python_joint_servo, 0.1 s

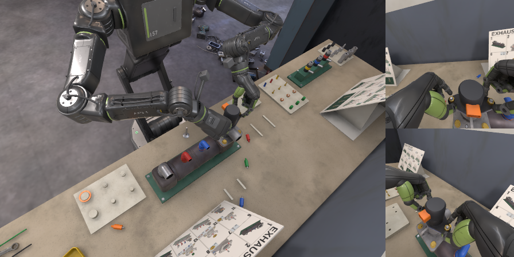R joints 73 38 -69 97 78 -57 39, 527 -42 211, -19 40 -90, 90 43 -1, 10, tips 17 29 125, 15 64 126, 7 44 73, -10 40 65, -21 39 59. L joints 73 34 -74 115 38 -87 109, 521 58 212, 19 -39 -90, -91 -42 0, 10, tips 14 -30 124, 15 -65 125, 7 -44 71, -10 -40 62, -21 -39 57. Torso joints 444. Base. Camera 769 -378 821, -40 35 -85, 58 81 6
right.servo_j([1.268, 0.665, -1.212, 1.693, 1.359, -0.995, 0.676])
right.gripper.move(0.010)
right.move_thumb(0.017, 0.029, 0.125)
right.move_index(0.015, 0.064, 0.126)
right.move_middle(0.007, 0.044, 0.073)
right.move_ring(-0.010, 0.040, 0.065)
right.move_little(-0.021, 0.039, 0.059)
left.servo_j([1.277, 0.596, -1.295, 2.014, 0.657, -1.517, 1.899])
left.gripper.move(0.010)
left.move_thumb(0.014, -0.030, 0.124)
left.move_index(0.015, -0.065, 0.125)
left.move_middle(0.007, -0.044, 0.071)
left.move_ring(-0.010, -0.040, 0.062)
left.move_little(-0.021, -0.039, 0.057)
torso.move(0.444)
base.move(0.000, 0.000, 0.000)

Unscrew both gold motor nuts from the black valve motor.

right.servo_j([1.221, 0.660, -1.181, 1.862, 0.986, -1.133, 1.205])
right.move_thumb(0.016, 0.029, 0.125)
right.move_index(0.015, 0.065, 0.126)
right.move_middle(0.007, 0.044, 0.074)
right.move_little(-0.021, 0.039, 0.058)
left.servo_j([1.283, 0.703, -1.279, 1.962, 0.848, -1.212, 1.524])
left.move_thumb(0.015, -0.029, 0.125)
left.move_middle(0.007, -0.044, 0.073)
left.move_ring(-0.010, -0.040, 0.063)
left.move_little(-0.021, -0.039, 0.059)
torso.move(0.443)
